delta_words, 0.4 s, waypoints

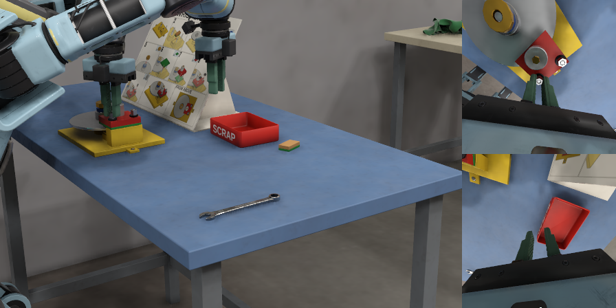R -42 400 1734, -1 100 -1, 46 1 89, 22. L -281 441 1689, 0 100 0, 92 0 -39, 12. Base. Camera 533, -1 31 95, 100 2 0

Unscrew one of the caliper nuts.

R right 0 L right 0 ccw 54 close 12 B500500500
